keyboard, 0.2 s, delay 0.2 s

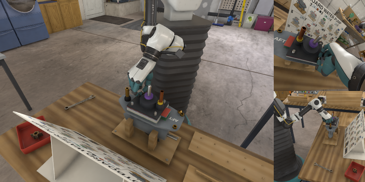R 22 369 464, 1 100 0, -73 0 -69, 2, tips 17 34 106, 20 59 108, 7 43 71, -10 40 63, -21 39 57. Base. Camera 562, 1 61 79, 100 -1 0

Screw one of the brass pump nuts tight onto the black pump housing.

> a1 s1 q5 z2 thumb -1 -11 3 index 0 10 4 middle 0 0 1 ring 0 0 2 little 0 -1 1
